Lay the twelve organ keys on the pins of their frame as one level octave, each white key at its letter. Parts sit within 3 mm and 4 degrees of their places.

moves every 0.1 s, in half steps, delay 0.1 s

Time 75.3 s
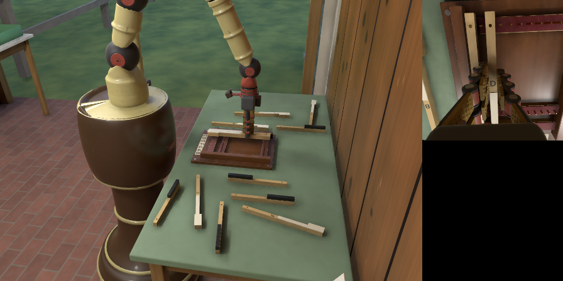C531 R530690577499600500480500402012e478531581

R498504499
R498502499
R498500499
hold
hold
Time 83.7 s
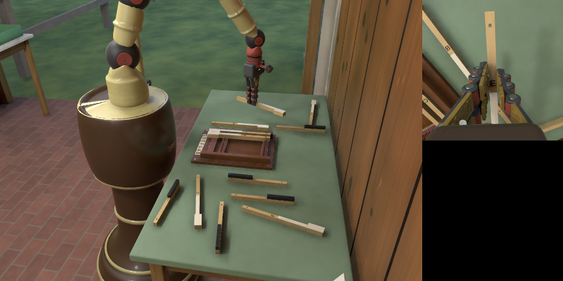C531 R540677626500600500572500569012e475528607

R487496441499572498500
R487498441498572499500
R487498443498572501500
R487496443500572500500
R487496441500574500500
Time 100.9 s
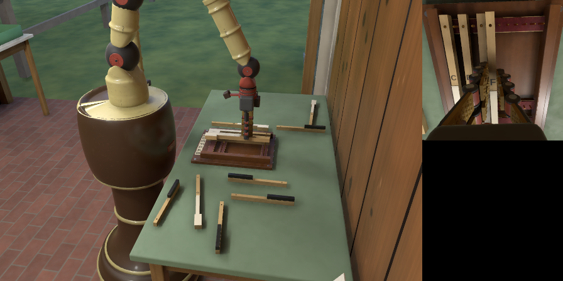C531 R528686566499600500480500402011e473529576

R498504499
R498504501
R498502501502502499500
R498502501
R498502499
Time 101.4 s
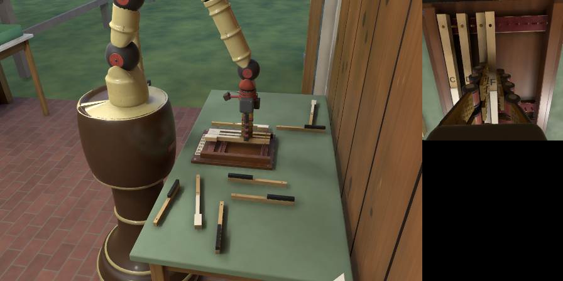C531 R528688567499600500480500402011e474530576

R498502499
R498502499
R498502499
hold
hold
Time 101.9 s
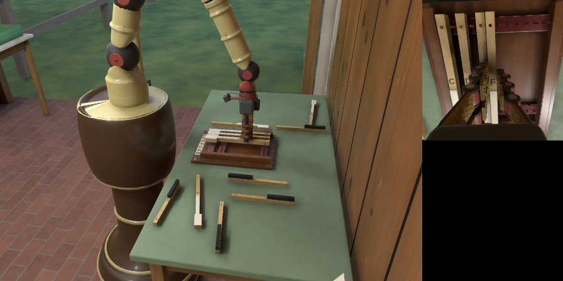C531 R528689567499600501480501402011e475531576

hold
R496496499500500500510
R498496499500500500504
hold
hold
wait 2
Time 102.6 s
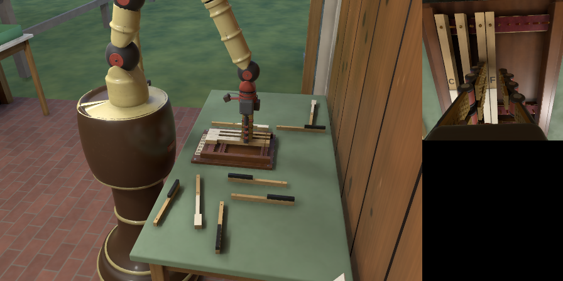C531 R528689566499600501480501402020e475531576

hold
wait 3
R498490501
R498478499500500500514
R497460497
R494448493499496498500
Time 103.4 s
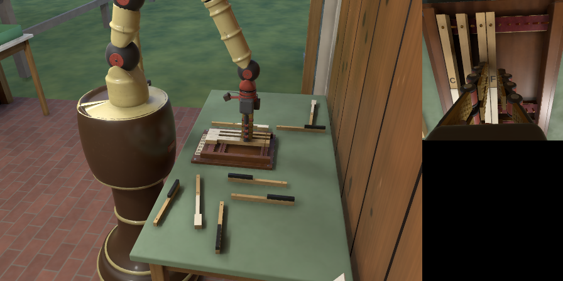C531 R528687567499600501480500402015e474530576

R484454480500484500500
R471470461500472500500
R458486437500458500500
R445494420500444500500
R438498410498434501500
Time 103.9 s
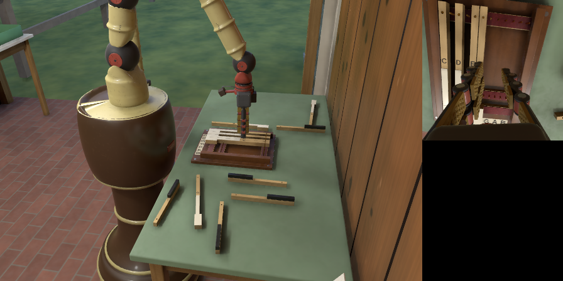C531 R522678559500600501500501400029e465523573

R435498407498430501500
R435498407498430501500
R435496407498430501500
R434496405498430501500
R434498405498430501500
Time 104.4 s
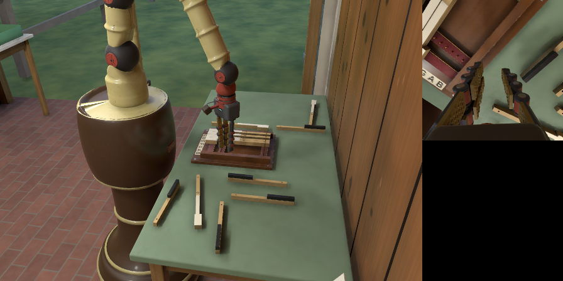C531 R505678534500600501559501419029e456521561

R434500405498430501500
R436498404496430501500
R437498408496432501500
R441500415496436501500
R452514431498450501500
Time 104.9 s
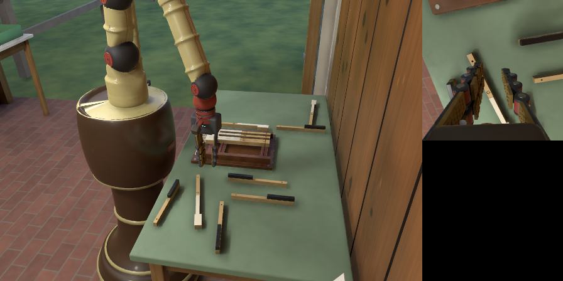C531 R488679509501600501596500472029e448522549

R464528450499464502500
R479542473497478503500
R493544490496490501500
R498534501
R499518502
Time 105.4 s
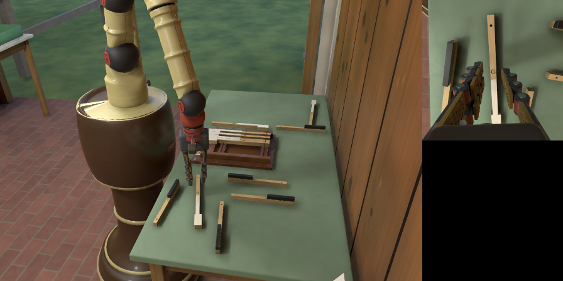C531 R480687497500600501600500502029e448528538

R499504502
hold
R499498502500500500500
hold
hold
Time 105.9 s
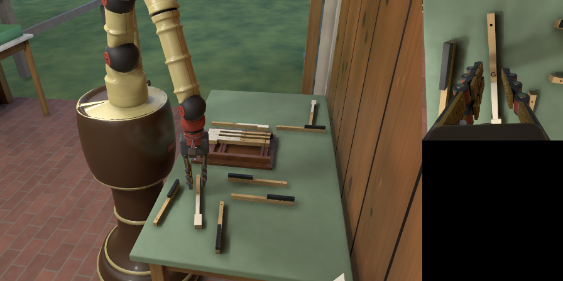C531 R480690497500600500600500502029e449530537

hold
R499496502
R499496504
R500496506
hold
R499496502
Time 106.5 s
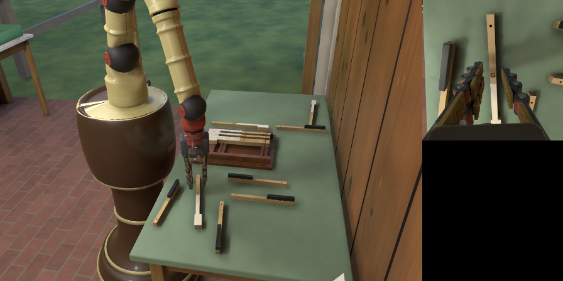C531 R480690498500600500600500502029e449530537

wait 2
R499510502
R499522502
R499530502
R500526500
R499518502
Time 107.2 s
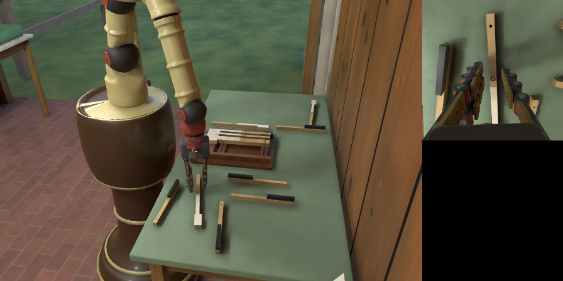C531 R480694498500600500600500502029e451533535

R499510502
hold
R499498502
R499496502500500500471
R499498502
hold
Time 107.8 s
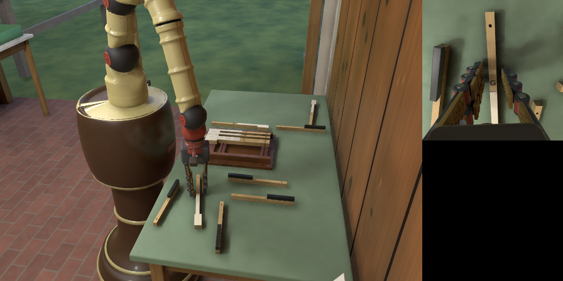C531 R480698498500600500600500502029e452535533

hold
hold
hold
hold
hold
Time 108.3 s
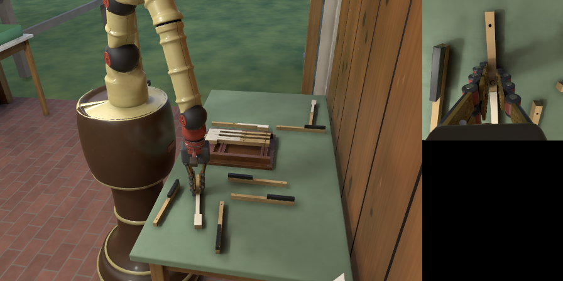C531 R480698498500600500600500502012e452535533

hold
hold
hold
hold
R499490502
R499478502
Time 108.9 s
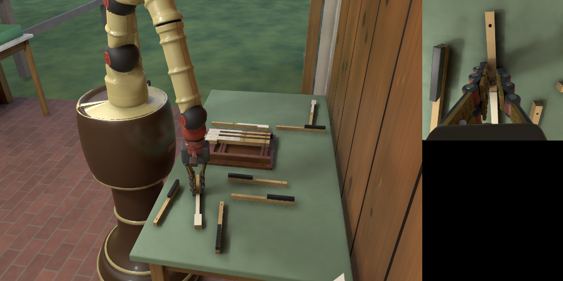C531 R480698498500600500600500502011e452535533

R498454501
R501432502500502500500
R508418512500510500500
R516420526500520500500
R533440547500536500500
